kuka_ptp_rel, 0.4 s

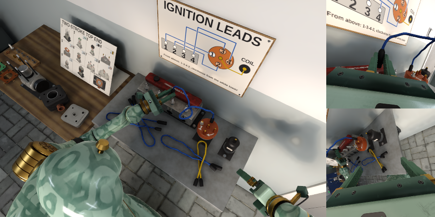R joints 6 70 23 125 -112 94 12, 433 -338 210, 42 48 -77, -4 -84 -55, 110. L joints 27 20 -25 101 -119 3 -37, 623 111 173, 84 -49 24, -50 -86 0, 17. Torso joints 269. Base. Camera 160 -168 948, 41 29 -86, 56 -83 -1

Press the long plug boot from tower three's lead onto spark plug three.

R: PTP_REL {A1 0.06, A2 0.03, A3 -0.08, A4 0.00, A5 0.01, A6 -0.03, A7 0.04}
L: PTP_REL {A1 0.70, A2 2.33, A3 -3.83, A4 -1.29, A5 2.68, A6 -5.30, A7 1.73}
L: GRIP(0.0)
